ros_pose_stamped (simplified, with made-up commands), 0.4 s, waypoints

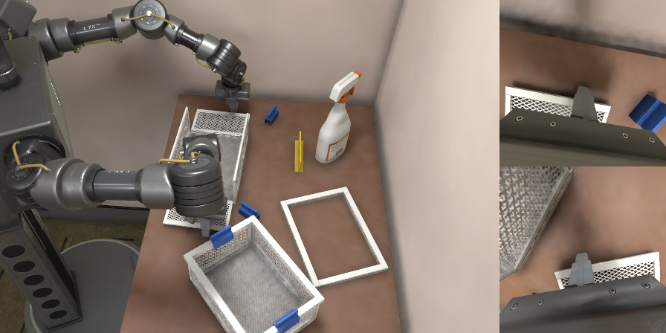R 418 -318 23, -9 -15 -98, -87 49 0, 0. L 663 122 22, 9 15 -98, 87 -49 0, 0. Base. Camera 251 -1039 1166, 24 60 -76, 93 -37 1
right_pose: {position: {x: 0.4181, y: -0.3180, z: 0.0232}, orientation: {x: 0.504, y: -0.859, z: 0.044, w: 0.076}}
right_gripper: {position: 0.0000}
left_pose: {position: {x: 0.6635, y: 0.1222, z: 0.0224}, orientation: {x: -0.859, y: -0.504, z: -0.077, w: 0.044}}
left_gripper: {position: 0.0000}
base: {forward: 0.0000, left: 0.0000, turn_left: 0.000}

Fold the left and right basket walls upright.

right_pose: {position: {x: 0.4221, y: -0.3113, z: 0.0224}, orientation: {x: 0.504, y: -0.859, z: 0.044, w: 0.076}}
left_pose: {position: {x: 0.6594, y: 0.1150, z: 0.0233}, orientation: {x: -0.859, y: -0.504, z: -0.075, w: 0.041}}
